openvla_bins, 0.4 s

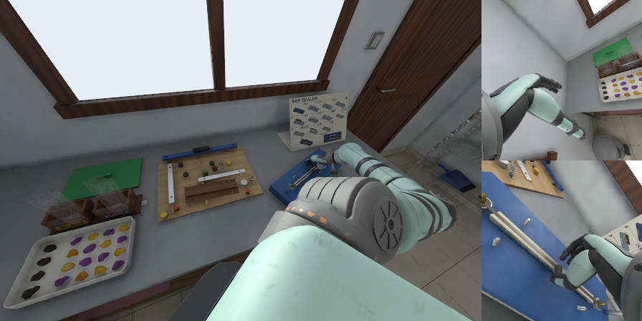R 344 47 786, -3 69 72, -61 -58 53, 6, tips 15 26 90, 15 52 92, 5 37 62. L -496 140 -19, -4 69 72, 79 47 -40, 81, tips 13 10 103, 18 -89 104, 3 -90 105. Base. Head -52 44. Camera 1450, 4 -69 -72

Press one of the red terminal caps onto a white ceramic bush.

101 123 110 128 133 135 19 128 128 128 128 128 128 128 128 128 128 128 128 128 128 128 255 128 128 128 128 128 128 128 128 128 128 128 128 128 128
